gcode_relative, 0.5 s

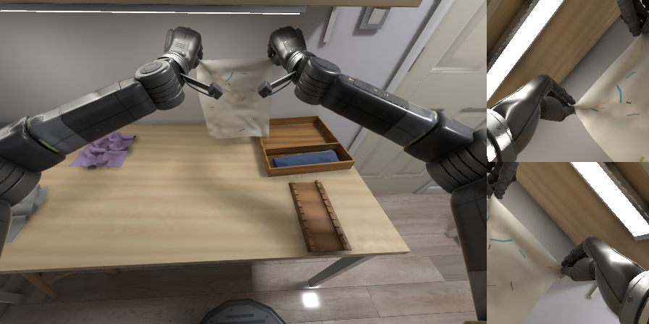R 738 -121 352, 88 3 -47, 44 29 85, 0, tips 15 40 125, 21 53 126, 4 49 127, -12 47 122, -28 49 110. L 732 101 352, 88 2 -47, -46 26 -85, 0, tips 14 -38 125, 23 -50 126, 3 -50 126, -12 -47 122, -28 -49 109. Base. Head -3 36. Camera 169 -2 497, 69 -4 -72, -5 -100 1

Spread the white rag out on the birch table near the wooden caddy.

T1 G91 G1 X0.2 Y0.6 Z0.1 A-0.3 B-0.4 C0.0 S0.0
T2 G91 G1 X0.2 Y0.7 Z-0.8
M100 (base) -15.6 96.4 0.1
